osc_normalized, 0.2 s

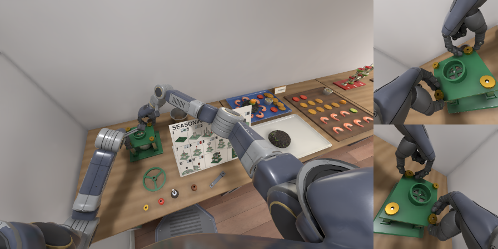R 577 127 138, -1 0 -100, 16 99 0, 30, tips 15 24 124, 23 69 125, 6 69 125, -10 40 66, -21 39 59. L 464 226 139, 0 0 -100, -91 -41 0, 30, tips 15 -24 125, 24 -69 126, 7 -69 126, -10 -40 66, -21 -39 60. Base. Camera 110 -11 691, 61 -10 -79, -17 -99 0

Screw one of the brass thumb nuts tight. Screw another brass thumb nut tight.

[-0.002, 0.002, 0.001, 0.000, 0.000, 0.000, 0.36, 0.000, 0.000, 0.000, 0.000, 0.000, 0.000, 0.000, 0.000, 0.000, 0.000, 0.000, 0.000, 0.000, 0.000, 0.000, -0.002, 0.001, 0.001, 0.000, 0.000, 0.000, 0.37, 0.000, 0.000, 0.000, 0.000, 0.000, 0.000, 0.000, 0.000, 0.000, 0.000, 0.000, 0.000, 0.000, 0.000, 0.000, 0.000, 0.000, 0.000]
